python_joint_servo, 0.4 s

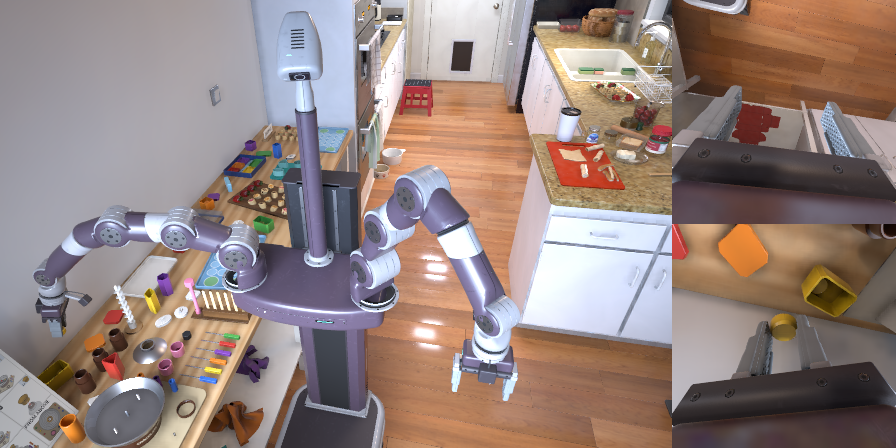R joints 74 62 9 57 4 37 -14, 230 -757 142, 11 -23 -97, 89 45 -1, 31. L joints 49 18 5 113 0 44 -49, 296 457 293, 0 0 -100, 0 100 0, 94. Torso joints 782. Base. Camera 927 330 1154, -79 -22 -58, -23 97 -5
right.servo_j([1.295, 1.075, 0.164, 0.999, 0.067, 0.645, -0.239])
right.gripper.move(0.031)
left.servo_j([0.851, 0.321, 0.087, 1.967, 0.000, 0.768, -0.851])
left.gripper.move(0.094)
torso.move(0.782)
base.move(0.000, 0.000, 0.000)

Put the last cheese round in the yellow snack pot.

right.servo_j([1.146, 1.344, 0.058, 0.726, 0.040, 0.746, -0.120])
right.gripper.move(0.029)
